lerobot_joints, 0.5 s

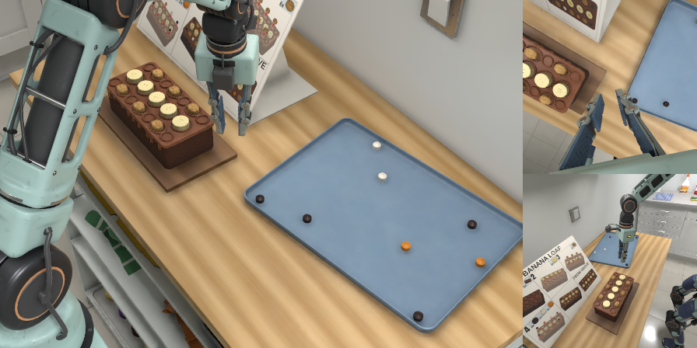R joints -15 30 12 100 -6 46 -16, 498 227 135, 6 6 -100, 72 -70 0, 27. Torso joints 401. Base. Camera -61 -625 1066, 41 56 -72, 81 -59 0
{"j1.pos": -15.4, "j2.pos": 30.0, "j3.pos": 12.4, "j4.pos": 100.5, "j5.pos": -6.3, "j6.pos": 45.6, "j7.pos": -15.7, "grip.pos": 19, "t1.pos": 401.2, "forward.pos": 0.0, "left.pos": 0.0, "turn_left.pos": 0.0}

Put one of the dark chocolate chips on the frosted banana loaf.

{"j1.pos": -16.4, "j2.pos": 32.0, "j3.pos": 5.8, "j4.pos": 102.2, "j5.pos": -4.4, "j6.pos": 43.7, "j7.pos": -0.7, "grip.pos": 19, "t1.pos": 401.2, "forward.pos": 0.0, "left.pos": -0.1, "turn_left.pos": 0.0}
